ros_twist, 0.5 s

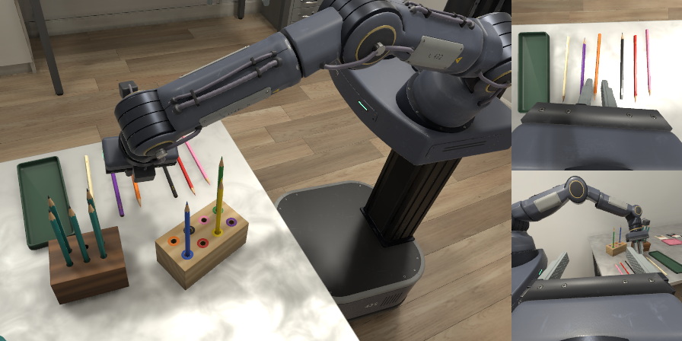R 437 -127 256, 8 99 -7, 100 -8 2, 110. L 694 145 72, 8 -50 -86, -100 -4 -7, 16. Camera 711 698 628, -29 -64 -71, -94 31 11

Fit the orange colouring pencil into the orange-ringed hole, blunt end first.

right_twist: {linear: {x: 0.000, y: 0.000, z: 0.000}, angular: {x: 0.00, y: 0.00, z: 0.00}}
right_gripper: {position: 0.110}
left_twist: {linear: {x: 0.008, y: -0.054, z: -0.095}, angular: {x: 0.00, y: 0.00, z: 0.00}}
left_gripper: {position: 0.016}
